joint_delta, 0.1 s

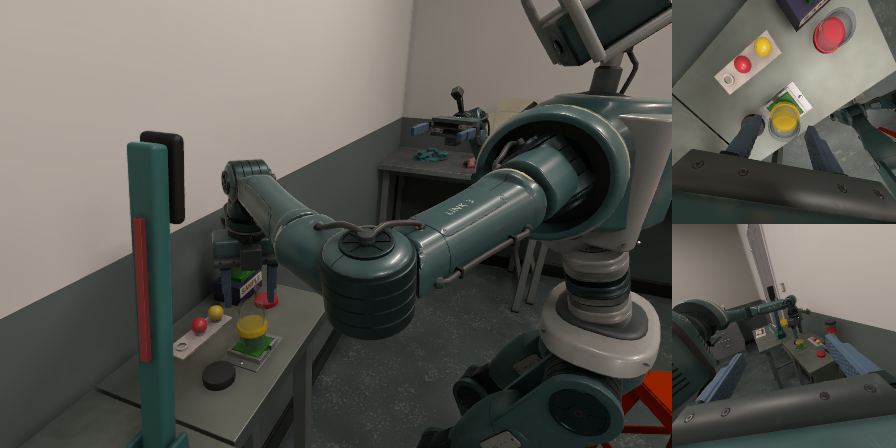R joints 24 20 7 130 -74 85 -25, 346 -98 1163, 5 100 -7, 100 -5 -1, 110. L joints 45 75 -44 102 -102 92 -12, 419 431 931, 4 1 -100, -57 -82 -3, 60. Torso joints 402. Base. Camera -34 788 1301, 56 -74 -38, -79 -62 4

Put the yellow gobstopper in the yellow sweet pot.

L518481513504462500652491
